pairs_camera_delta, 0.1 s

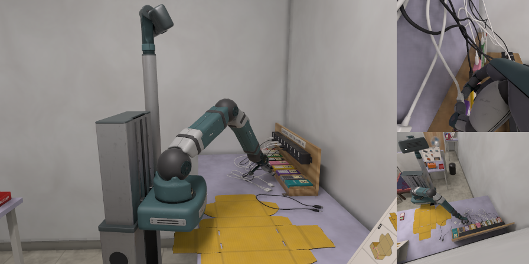R 415 231 1504, 71 67 21, -2 -27 96, 2, tips 18 34 106, 19 58 108, 6 45 63. Base. Camera 580, -3 -98 -20

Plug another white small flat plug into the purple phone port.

position x=+5 y=-1 z=-1 rotation rx=+0.0 ry=+0.3 rz=+0.0 grip=-2 thumb thumb_x=+1 thumb_y=+7 thumb_z=-3 index index_x=+1 index_y=-8 index_z=-4 middle middle_x=+0 middle_y=+0 middle_z=+0 | base forward=+0 left=+0 turn_left=+0.0
